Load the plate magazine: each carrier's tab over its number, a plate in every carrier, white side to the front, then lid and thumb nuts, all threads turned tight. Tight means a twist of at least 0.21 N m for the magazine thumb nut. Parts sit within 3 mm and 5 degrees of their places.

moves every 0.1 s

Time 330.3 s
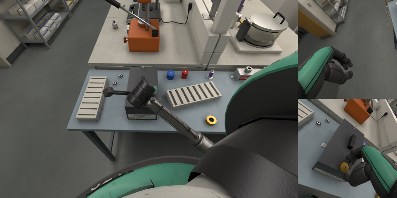C555 R492623334500600500509500600017t511531623i523568625m506558622r490543556l478542551e558602266 L361588261500600500547500412009t514465624i523441626m506441625r490459566l479460559e410587183 E471554

R496501500500491500500t502498500i500502500m500503500
R496501500500481501500t502493500i500506500m500509501r500499501l500499501
R496500500500471501500t503490501i501509500m501514502r500499502l500498504
R497500500499465501500t503491501i501510500m501515502r500498506l500499503
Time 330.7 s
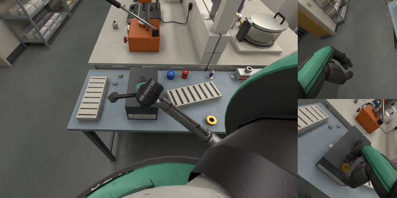C555 R492623334500600500479500598034t513522623i523574625m507570624r490542558l478540554e566600268 L361588261500600500547500412009t514465624i523441626m506441625r490459566l479460559e410587183 E471554

R499500501500461500500t502496501i502508500m500509502r500499504l501498503
R500500501500460500500m500502501r500497504l501499504e539479524
R500500501500461501500i501503501m499498501r500498503l501499504
R500500501499461501500i500501501r500499503l500501503
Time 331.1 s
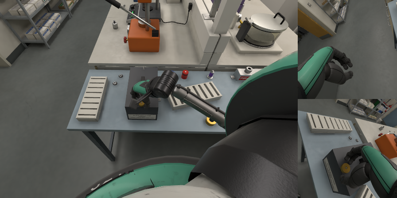C555 R491623334500600500430500572042t515520624i524581625m506573625r490539563l479539558e580593277 L361588261500600500547500412009t514465624i523441626m506441625r490459566l479460559e410587183 E471554

R500500501499460501500i500498501m500499501l500500502
R499500501499460501500t500501500i500497500r500501502
R499500500500460501500i500496500
R499499500500461501500i500497500
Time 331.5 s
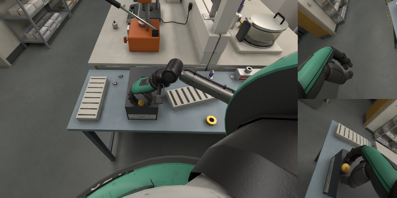C555 R492623334500600500403500522039t515521624i524578626m506572625r490540565l478539559e588583289 L361588261500600500547500412009t514465624i523441626m506441625r490459566l479460559e410587183 E471554

R500499500499461501500i500497500
R499499500499462501500m500501500r500500501e487496522
R499499500499469501500i500498500
R499499500500477501500i500497500
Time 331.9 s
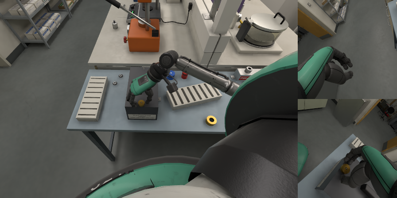C555 R491623334500600499403500475038t515521624i524575626m506573626r490540566l478539559e584580298 L361588261500600500547500412009t514465624i523441626m506441625r490459566l479460559e410587183 E471554

R500499501500487500500
hold
hold
hold
Rt500504501i500494500m500494500
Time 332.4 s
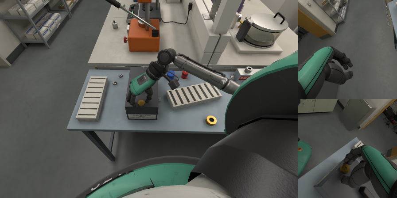C555 R491623334500600499405500467037t515521624i524573626m506573626r490540566l478539559e582580301 L361588261500600500547500412009t514465624i523441626m506441625r490459566l479460559e410587183 E471554

Rt500504501
R500499500501500500500t500505500i500493500m500494500
Rt500506500i500494500m500494500
Rt500506500i500494500m500494500
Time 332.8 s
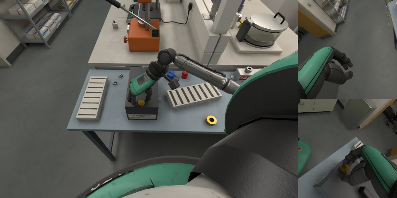C555 R491623334500600500405500467025t515526625i524566626m506566626r490540566l478539559e583580300 L361588261500600500547500412009t514465624i523441626m506441625r490459566l479460559e410587183 E471554

R500500500500501500500t500501500i500498500m500494500
R500500500500505500500t501507498i499495498m500497498
R501499500500510500500t502520494i498489497m499492496r500501498l501501498
R501499500500517500500t503531489i497485495m499488494r500500497
